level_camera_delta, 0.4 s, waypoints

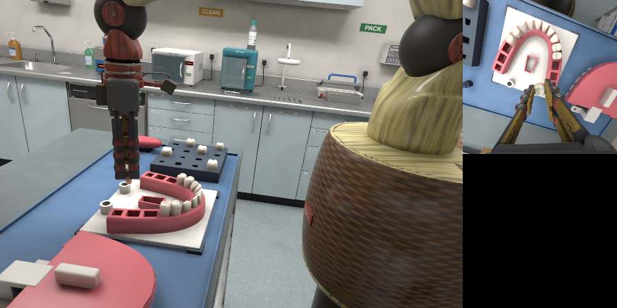R -185 267 537, 0 100 1, 27 1 -96, 23. Base. Camera 404, 4 38 92, 100 -10 0

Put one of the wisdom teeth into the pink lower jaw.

R489532458499526500478 B500500500
